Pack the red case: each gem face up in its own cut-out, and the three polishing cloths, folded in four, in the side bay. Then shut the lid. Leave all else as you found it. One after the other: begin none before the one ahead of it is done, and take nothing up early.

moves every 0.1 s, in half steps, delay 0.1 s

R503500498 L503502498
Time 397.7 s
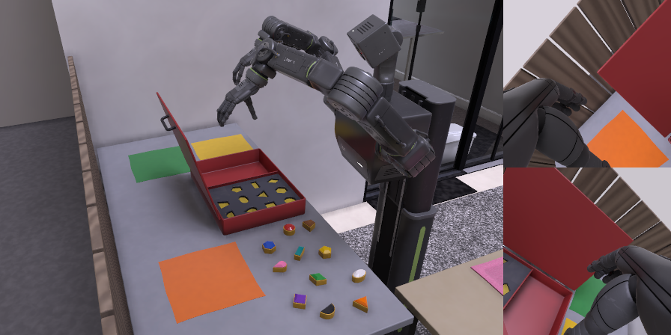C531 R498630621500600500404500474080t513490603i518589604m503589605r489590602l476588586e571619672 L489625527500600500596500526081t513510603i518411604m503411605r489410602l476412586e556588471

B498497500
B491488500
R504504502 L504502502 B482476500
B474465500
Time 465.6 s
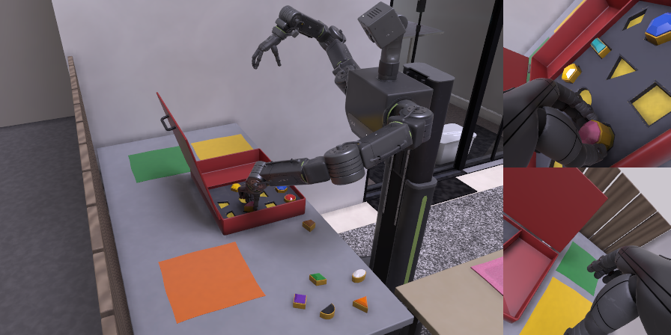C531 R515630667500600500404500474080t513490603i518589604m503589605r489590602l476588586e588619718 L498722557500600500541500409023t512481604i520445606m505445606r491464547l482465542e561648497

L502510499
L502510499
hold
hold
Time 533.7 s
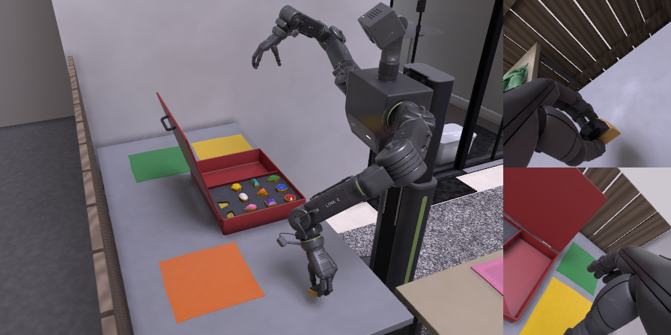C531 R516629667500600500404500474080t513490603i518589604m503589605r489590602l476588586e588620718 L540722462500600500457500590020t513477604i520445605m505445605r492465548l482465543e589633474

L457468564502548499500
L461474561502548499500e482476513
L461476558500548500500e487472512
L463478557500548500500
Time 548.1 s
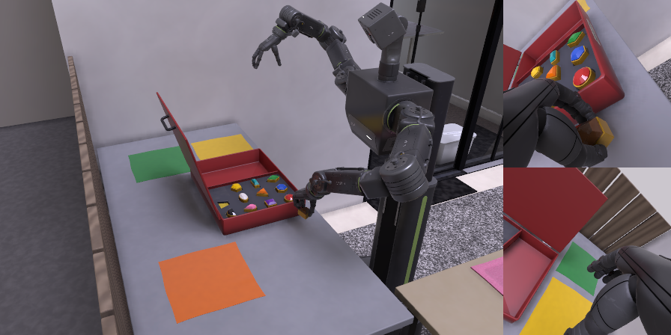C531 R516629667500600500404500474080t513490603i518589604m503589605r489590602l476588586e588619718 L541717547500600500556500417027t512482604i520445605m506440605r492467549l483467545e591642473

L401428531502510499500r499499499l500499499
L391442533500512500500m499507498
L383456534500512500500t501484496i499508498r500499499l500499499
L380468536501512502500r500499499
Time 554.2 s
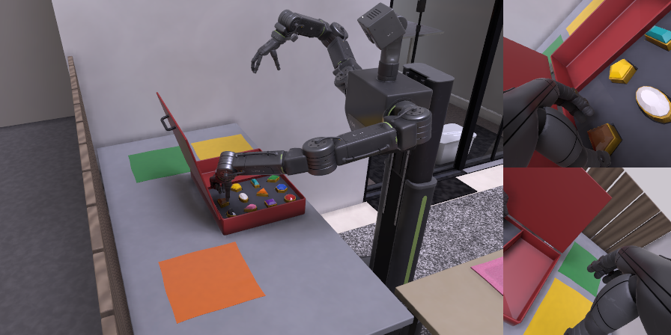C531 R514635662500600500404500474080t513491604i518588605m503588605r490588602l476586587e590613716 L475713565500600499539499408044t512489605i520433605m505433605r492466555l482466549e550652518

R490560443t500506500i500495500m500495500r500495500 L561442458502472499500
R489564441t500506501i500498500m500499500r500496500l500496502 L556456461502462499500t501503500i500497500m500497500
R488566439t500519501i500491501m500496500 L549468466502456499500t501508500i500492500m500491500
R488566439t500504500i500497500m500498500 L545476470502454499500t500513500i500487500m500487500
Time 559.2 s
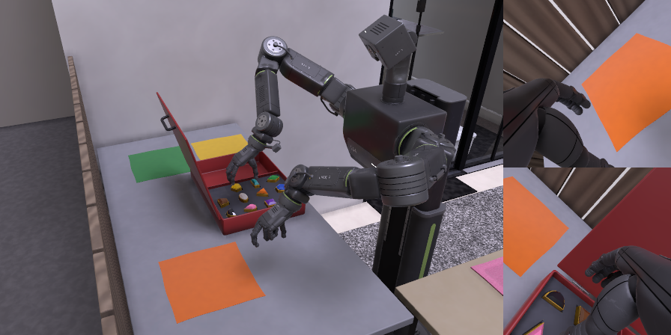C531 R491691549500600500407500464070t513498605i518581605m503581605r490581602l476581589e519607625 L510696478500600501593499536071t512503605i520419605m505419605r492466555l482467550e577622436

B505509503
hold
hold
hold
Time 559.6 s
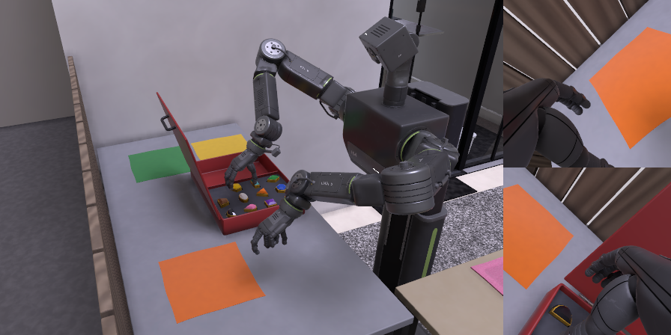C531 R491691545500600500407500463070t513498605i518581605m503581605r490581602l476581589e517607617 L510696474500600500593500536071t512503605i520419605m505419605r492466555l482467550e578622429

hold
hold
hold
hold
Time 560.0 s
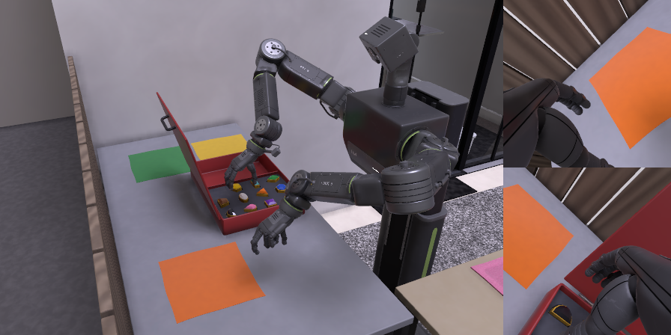C531 R490691544500600500407500463070t513498605i518581605m503581605r490581602l476581589e517607617 L510696473500600500593500536071t512503605i520419605m505419605r492466555l482467550e578622429

hold
hold
hold
hold
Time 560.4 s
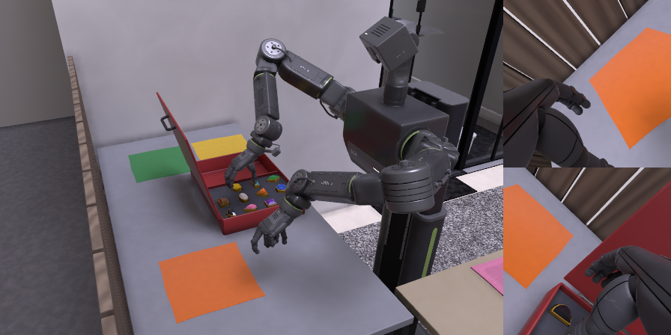C531 R490691544500600500407500463070t513498605i518581605m503581605r490581602l476581589e517607617 L510696473500600500593500536071t512503605i520419605m505419605r492466555l482467550e578622429

Lt500502500i500497500m500498500r500501505l500500502
Lt500505499i499494499m499495500r499498525l501503512
Lt500507499i498493499m498493500r497475543l499490533
Lm498493500r495448538l494462538
Lm499496500r499452519l492445521
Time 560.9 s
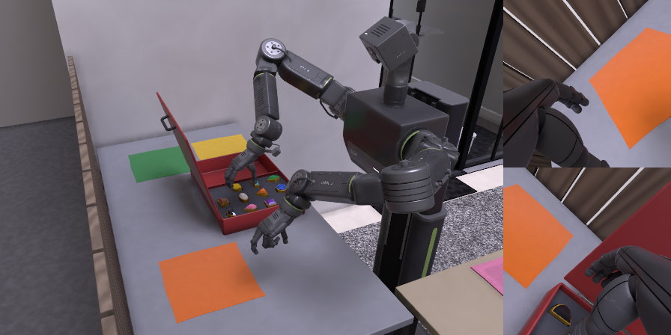C531 R490691544500600500407500463070t513498605i518581605m503581605r490581602l476581589e517607617 L510696473500600500593500536081t512508604i518412604m504413605r490454593l482465576e578622429

Lr501473503l496460503
Lr501489499l499480494
Lr500493499l500493496
R502502523 Ll500496498
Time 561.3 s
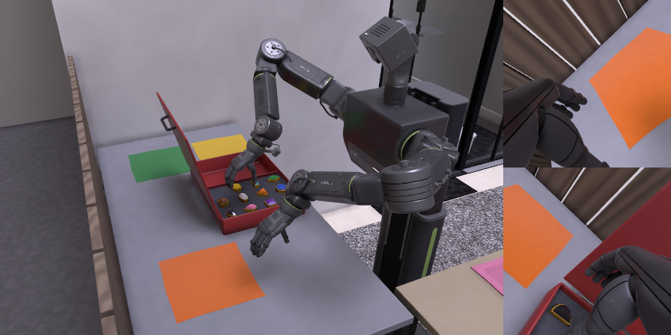C531 R490691544500600500407500463070t513498605i518581605m503581605r490581602l476581589e517607617 L510696473500600500593500536081t512510603i518411604m503411605r489413603l476415587e578622429

R503506558
R505508591
R507510611
R509510620
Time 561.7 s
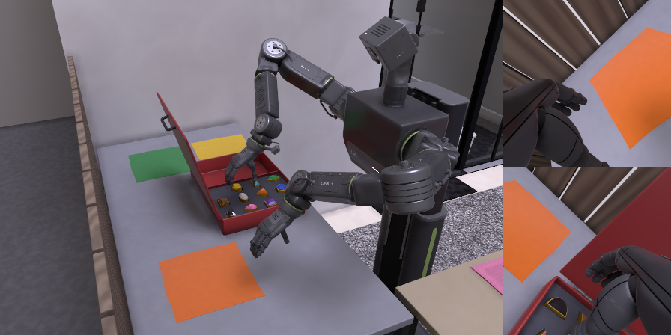C531 R490692553500600500407500463070t513498605i518581605m503581605r490581602l476581589e522610629 L510696473500600500593500536081t512510603i518411604m503411605r489410602l476412586e578622429

R509512620
R509512613e590576622
R508512601e591590610
R509510590e590592595
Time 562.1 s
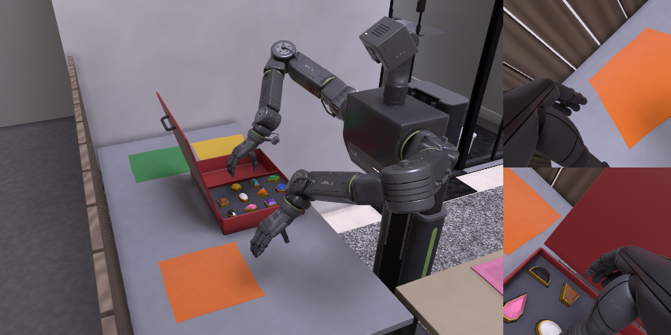C531 R491693571500600499407500463070t513498605i518581605m503581605r490581602l476581589e535620648 L510696474500600500593500536081t512510603i518411604m503411605r489410602l476412586e578622429

R509510583e583548568
R508512586e576480539
R508510581e565434514
R505506564
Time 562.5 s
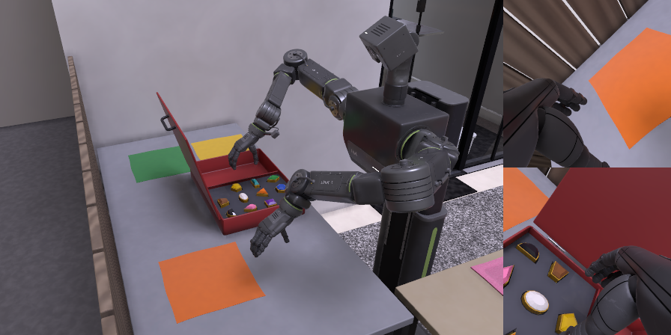C531 R492694584500600499407500463070t513498605i518581605m503581605r490581602l476581589e547623656 L510696474500600500593500536081t512510603i518411604m503411605r489410602l476412586e578622429

R504502539
hold
hold
hold
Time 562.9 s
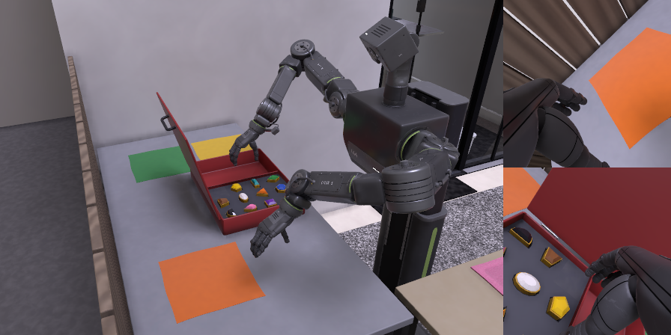C531 R492695590500600500407500463070t513498605i518581605m503581605r490581602l476581589e550618656 L510696474500600500593500536081t512510603i518411604m503411605r489410602l476412586e578622429

hold
hold
R505502494493504498500
R511504482480512490500
R520504463462524478500
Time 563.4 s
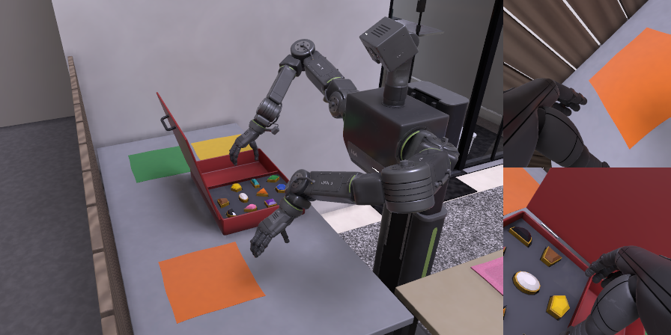C531 R492695590501600499407500464070t513498605i518581605m503581605r490581602l476581589e550618656 L510696474500600500593500536081t512510603i518411604m503411605r489410602l476412586e578622429

R529502441441536467500
R535494420418550453500
R537480398398562436500e502556516
R535460382380572417500e498568514
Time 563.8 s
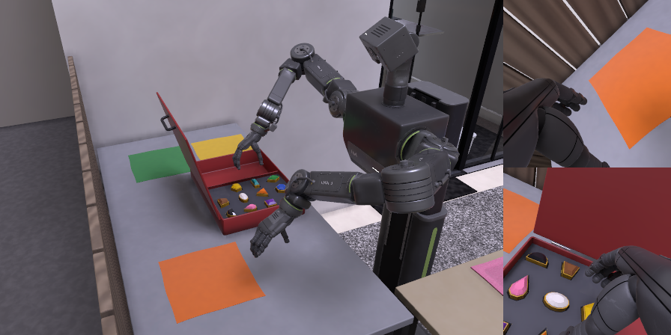C531 R498694578517590459402512485070t513498605i518581605m503581605r490581602l476581589e550624658 L510696474500600500593500536081t512510603i518411604m503411605r489410602l476412586e578622429

R528436370364580399500e491578512
R516410364353586378500e481588504
R500388368346588355500e471590494
R481376380341584331500
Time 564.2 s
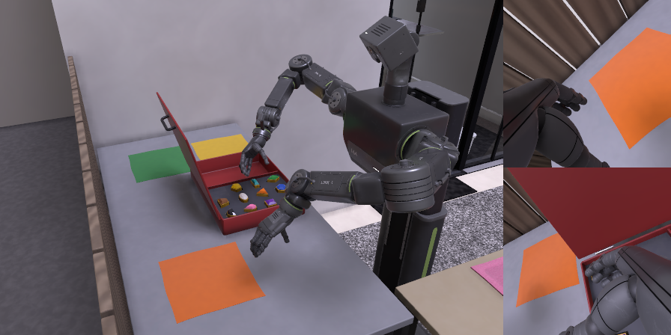C531 R501680556520523405421561498070t513498605i518581605m503581605r490581602l476581589e548637660 L510696474500600500593500536081t512510603i518411604m503411605r489410602l476412586e577622429

R461378397340576310500e446594470
R446392410341568291500e434586457
R435420419348558277500e420576442
R437456417358546267500e409558430
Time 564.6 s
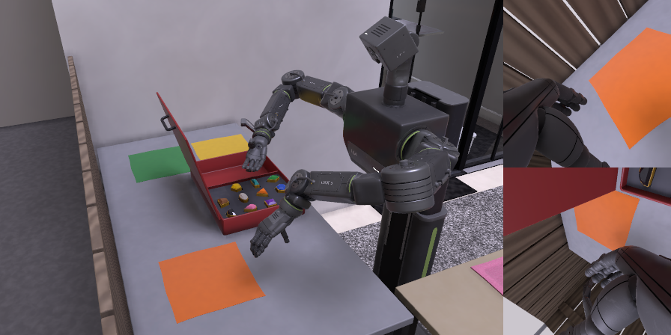C531 R494662543472453416487588455070t513498605i518581605m503581605r490581602l476581589e543647657 L510696474500600500593500536081t512510603i518411604m503411605r489410602l476412586e578622429

R450496412367538262500e401538416
R468532407383532263500e401518409
R492562402399534269500e401500399
R519584404418538277500e406478396
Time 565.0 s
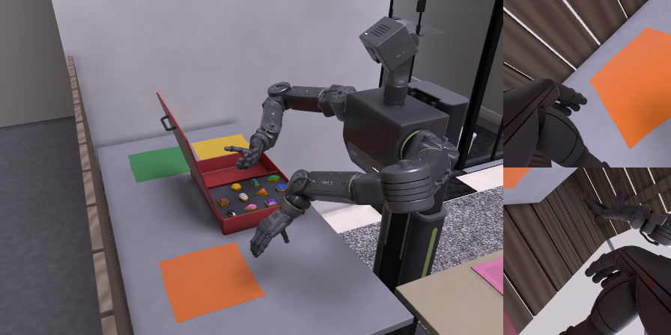C531 R483662529409498459541497409070t513498605i518581605m503581605r490581602l476581589e525656642 L510696474500600500593500536081t512510603i518411604m503411605r489410602l476412586e577622429

R542596412437546290500e412458394
R559602432456556309500e422440394
R567602456474566330500e434428400
R566596481489576354500e445420402
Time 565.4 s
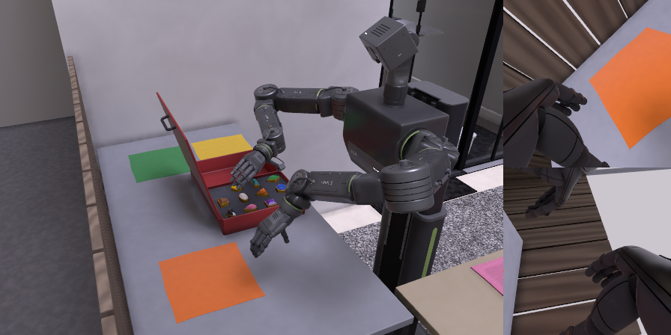C531 R491680517441574469484451414070t513498605i518581605m503581605r490581602l476581589e512649626 L510696473500600500593500536081t512510603i518411604m503411605r489410602l476412586e577622429

R561584505503582379500e458416409 Le502498499
R552572524510584403500e468414419
R541558539517582425500e479420428
R532544546520576446500e487426438
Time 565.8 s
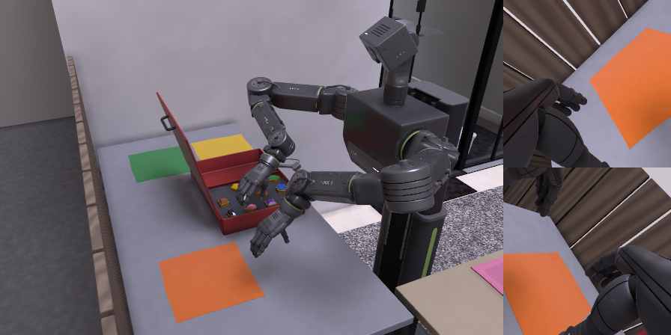C531 R500693519483598486429478433070t513498605i518581605m503581605r490581602l476581589e507637613 L510696473500600500593500536081t512510603i518411604m503411605r489410602l476412586e577622429

R522532546519566461500e494438448
R515520541517554475500e496448458
R510512530514538485500e499460471
R507506520508524491500
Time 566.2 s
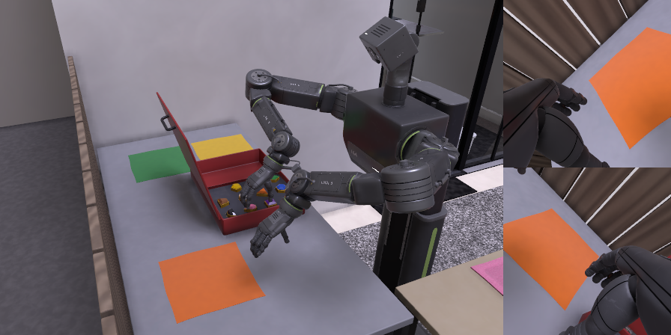C531 R503697526498600497410497456070t513498605i518581605m503581605r490581602l476581589e506631608 L510696473500600500593500536081t512510603i518411604m503411605r489410602l476412586e578622429

hold
hold
hold
hold
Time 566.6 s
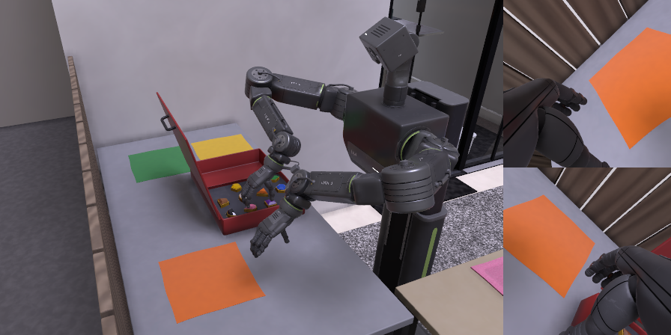C531 R504697528500600500407500463070t513498605i518581605m503581605r490581602l476581589e506628605 L510696473500600500593500536081t512510603i518411604m503411605r489410602l476412586e578622429

R485510493e500490490 L488510497t500493501i500503501m500503500r500503500l500502501
R465520486 L474522495t500492501i500505501m500505500r500505500l500503502
R441532477 L454536489m500505500r500505500
R423542470 L441546487t500498500i500505500m500505500r500505500
R412548465e491526467 L431552484t500496500i500502500m500501500r500504500l500504502
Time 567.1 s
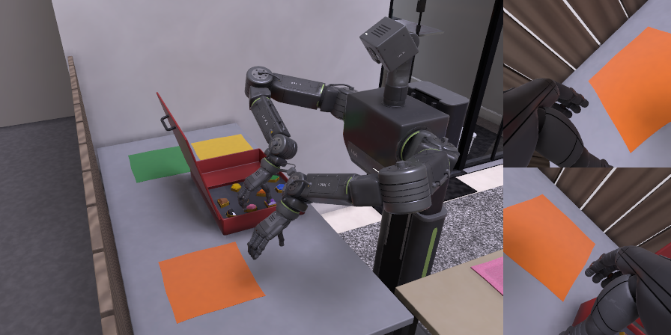C531 R498700525501600500407501463070t513498605i518581605m503581605r490581602l476581589e505629603 L505699472501600500593499536074t512502604i518416605m503416605r489415602l476415587e574625431

R406554463e490528463 L425556483t500491501i500504501m500502500
R403556462500500503500 L424560481t500501500i500501500m500502500
R402558461 L424564481
R402560461 L424568481
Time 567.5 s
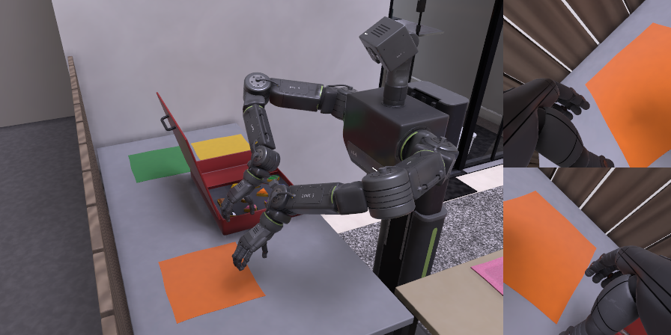C531 R486707520501600501407501463070t513498605i518581605m503581605r490581602l476581589e504632598 L495706470501600500593499536066t512498605i518420606m503418605r489418602l476418589e569629434

R403562462e495544442 L425570483500498503500e454552539
R406566463 L428572483e452552546
R408570463 L433574483
R415574466 L439574485
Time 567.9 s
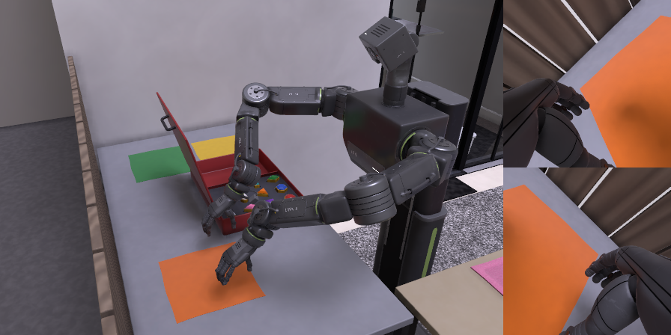C531 R469717514501600501407501463070t513498605i518581605m503581605r490581602l476581589e503640588 L482718467501600501593499537070t512502604i518420605m503419605r489418602l476419589e560639441

R422576468 L446574488
R439574475 L458570491
R457566482 L472562493
R476546491 L485542496
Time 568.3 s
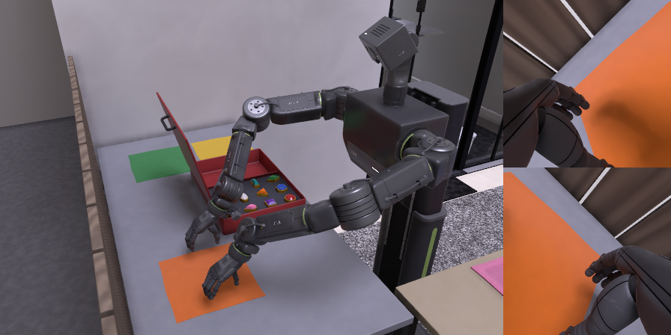C531 R457728509501600501407501463070t513498605i518581605m503581605r490581602l476581589e504650579 L474729465501600501593499537070t512502604i518420605m503419605r489418602l476419589e556648448

L494524499
R497512500
hold
hold
